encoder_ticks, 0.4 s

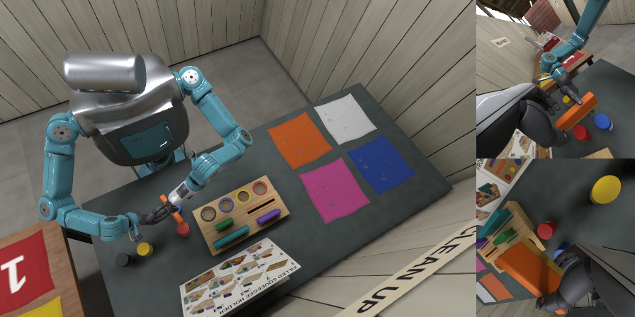R joints 45 37 -40 108 92 -80 127, 424 -46 968, -20 98 -8, 5 -7 -100, 68, tips 15 5 125, 21 88 125, 4 88 125. L joints 73 17 -42 101 78 -93 -11, 463 14 1074, 0 -3 -100, -17 98 -3, 43, tips 15 -18 124, 21 -76 126, 4 -76 126. Torso joints 294. Base. Camera 761 25 2016, -34 24 -91, 48 88 6
2565,2466,1596,3275,3091,1138,3492,68,15,5,125,21,88,125,4,88,125,2880,2242,1572,3198,2931,984,1925,43,15,-18,124,21,-76,126,4,-76,126,294,0,0,2048

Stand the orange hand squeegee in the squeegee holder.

2548,2458,1605,3269,3103,1160,3508,53,17,36,121,21,68,124,4,77,124,2880,2242,1572,3198,2931,985,1925,44,16,-18,124,21,-76,126,4,-76,126,294,0,0,2048
